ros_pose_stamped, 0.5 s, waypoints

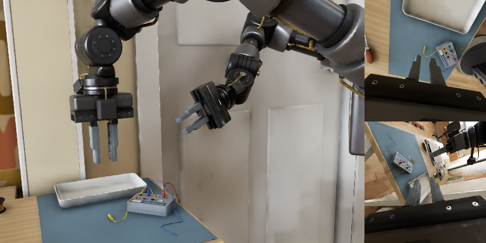R 487 265 159, 38 85 -37, 37 23 90, 22. L 566 467 126, 0 0 -100, -60 -80 0, 20. Camera 147 992 297, 42 -89 -16, -90 -43 -2
right_pose: {position: {x: 0.4867, y: 0.2653, z: 0.1589}, orientation: {x: 0.272, y: 0.783, z: 0.558, w: 0.048}}
right_gripper: {position: 0.0219}
left_pose: {position: {x: 0.5664, y: 0.4670, z: 0.1258}, orientation: {x: 0.949, y: -0.316, z: -0.002, w: 0.000}}
left_gripper: {position: 0.0205}

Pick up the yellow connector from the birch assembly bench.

right_pose: {position: {x: 0.4868, y: 0.2652, z: 0.1065}, orientation: {x: 0.272, y: 0.783, z: 0.558, w: 0.048}}
left_pose: {position: {x: 0.5659, y: 0.4672, z: 0.0707}, orientation: {x: 0.949, y: -0.316, z: -0.002, w: 0.000}}
